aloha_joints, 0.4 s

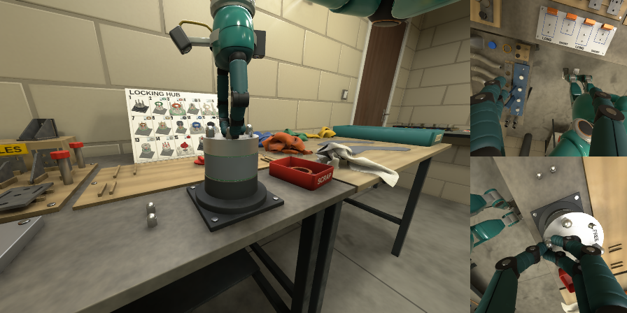R joints 107 84 -69 130 108 -90 99, 370 -221 998, 0 -1 -100, 88 -48 0, 0, tips 0 -10 145, 12 11 147, -12 -3 142. L joints 28 135 19 85 -44 114 -72, 339 403 1263, 0 0 -100, 0 -100 0, 126, tips 0 75 145, 12 -74 147, -12 -74 147. Torso joints 433. Base. Head -40 15. Camera 174 -60 1018, 74 -62 -26, -64 -77 0
[0.480, 2.358, 0.330, 1.480, -0.769, 1.984, -1.258, 1.00, 0.000, 0.075, 0.145, 0.012, -0.074, 0.147, -0.012, -0.074, 0.147, 1.864, 1.467, -1.198, 2.266, 1.881, -1.578, 1.734, 0.00, 0.000, -0.010, 0.145, 0.012, 0.011, 0.147, -0.012, -0.003, 0.142, 0.433, 0.000, 0.000, 0.000, -0.698, 0.262]

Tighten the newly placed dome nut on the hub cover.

[0.477, 2.359, 0.330, 1.479, -0.768, 1.982, -1.259, 1.00, 0.000, 0.075, 0.145, 0.012, -0.074, 0.147, -0.012, -0.074, 0.147, 1.880, 1.467, -1.214, 2.267, 1.886, -1.569, 2.263, 0.00, 0.000, 0.009, 0.135, 0.012, -0.007, 0.139, -0.012, -0.007, 0.139, 0.433, 0.000, 0.000, 0.000, -0.697, 0.262]
